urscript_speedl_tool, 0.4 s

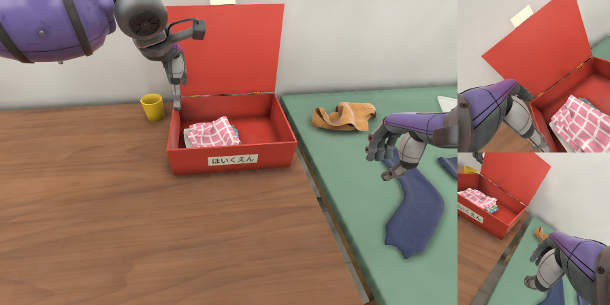R 278 297 259, 0 100 0, -2 0 100, 30, tips 15 24 124, 21 69 125, 4 69 125, -12 70 121. L -115 261 453, 0 100 0, 5 0 -100, 96, tips 15 9 124, 21 -102 125, 4 -102 125, -12 -103 122. Base. Head 9 46. Camera 430, 0 72 70, 100 0 0

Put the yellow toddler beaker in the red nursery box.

speedl(in_tool([0.000, 0.000, 0.000, 0.00, 0.00, 0.00]), a=5) # right
rq_move(173) # right
set_thumb([0.000, 0.000, 0.000]) # right
set_index([0.000, 0.000, 0.000]) # right
set_middle([0.000, 0.000, 0.000]) # right
set_ring([0.000, 0.000, 0.000]) # right
speedl(in_tool([-0.107, -0.034, -0.006, 0.00, 0.00, 0.04]), a=5) # left
rq_move(0) # left
set_thumb([0.000, 0.000, 0.000]) # left
set_index([0.000, 0.000, 0.000]) # left
set_middle([0.000, 0.000, 0.000]) # left
set_ring([0.000, 0.000, 0.000]) # left
set_base([0.000, 0.000, 0.000])
set_head([0.00, 0.00])
